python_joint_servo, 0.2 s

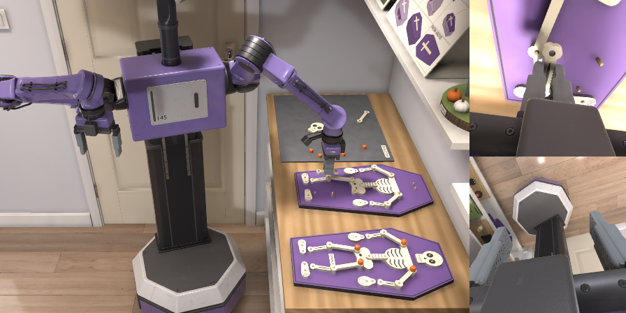R joints 154 72 58 128 76 128 -149, 343 -268 286, 0 0 -100, -38 -93 0, 94. L joints 134 -11 -47 120 72 -54 9, 364 460 73, 0 1 -100, 96 -27 0, 11. Torso joints 740. Base. Camera 1624 -211 1146, -78 21 -59, 27 96 -1
right.servo_j([2.687, 1.265, 1.005, 2.242, 1.324, 2.238, -2.608])
right.gripper.move(0.094)
left.servo_j([2.330, -0.191, -0.823, 2.099, 1.264, -0.948, 0.165])
left.gripper.move(0.011)
torso.move(0.740)
base.move(0.000, 0.000, 0.000)

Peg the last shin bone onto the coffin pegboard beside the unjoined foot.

right.servo_j([2.687, 1.263, 1.007, 2.243, 1.327, 2.237, -2.605])
left.servo_j([2.321, -0.214, -0.708, 1.995, 1.205, -0.935, 0.191])
left.gripper.move(0.000)
